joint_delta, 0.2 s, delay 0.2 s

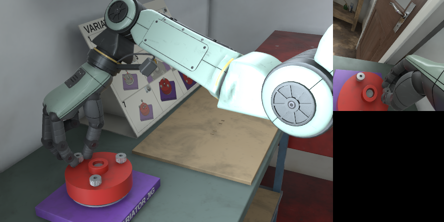R joints 13 28 76 34 -90 -65, 680 -13 894, -1 0 -100, 55 84 0, 10, tips 19 41 148, 31 69 150, 8 71 149, -13 48 72. Torso joints 703. Camera 238 451 1278, 44 -79 -43, -88 -48 0

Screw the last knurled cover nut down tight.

R461405650349623847490t503518494i498491497m500492497r500501496
